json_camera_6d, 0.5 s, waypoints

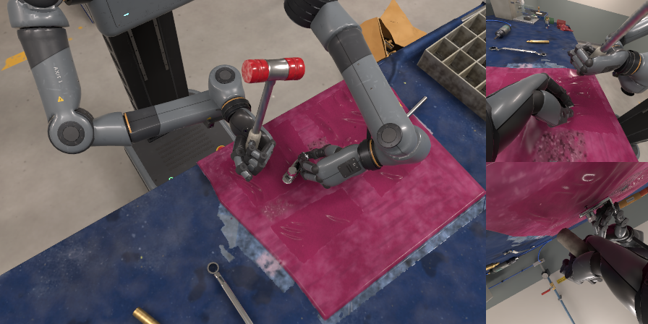R 5 25 833, -22 74 -63, 89 41 18, 0, tips 27 58 110, 25 42 66, 6 41 65, -13 36 60. L 143 -10 927, -43 -18 88, 70 -68 21, 0, tips 17 -40 122, 24 -53 124, 6 -53 124, -14 -43 56. Camera 862, 0 -45 -89
{"right": {"position": [0.005, 0.025, 0.833], "rotation": [-0.398, 0.524, 0.753, 0.891, 0.415, 0.183], "gripper": 0.000, "thumb": [0.027, 0.058, 0.110], "index": [0.025, 0.042, 0.066], "middle": [0.006, 0.041, 0.065], "ring": [-0.013, 0.036, 0.060]}, "left": {"position": [0.143, -0.010, 0.927], "rotation": [-0.562, -0.713, -0.420, 0.704, -0.678, 0.209], "gripper": 0.000, "thumb": [0.017, -0.040, 0.122], "index": [0.024, -0.053, 0.124], "middle": [0.006, -0.053, 0.124], "ring": [-0.014, -0.043, 0.056]}}

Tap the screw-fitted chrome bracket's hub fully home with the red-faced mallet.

{"right": {"position": [0.005, 0.025, 0.832], "rotation": [-0.395, 0.515, 0.760, 0.893, 0.411, 0.186], "gripper": 0.000, "thumb": [0.028, 0.069, 0.103], "index": [0.025, 0.042, 0.060], "middle": [0.006, 0.040, 0.063], "ring": [-0.013, 0.038, 0.053]}, "left": {"position": [0.142, -0.021, 0.902], "rotation": [-0.564, -0.710, -0.422, 0.704, -0.680, 0.203], "gripper": 0.000, "thumb": [0.022, -0.072, 0.105], "index": [0.023, -0.043, 0.120], "middle": [0.006, -0.036, 0.114], "ring": [-0.013, -0.043, 0.056]}}
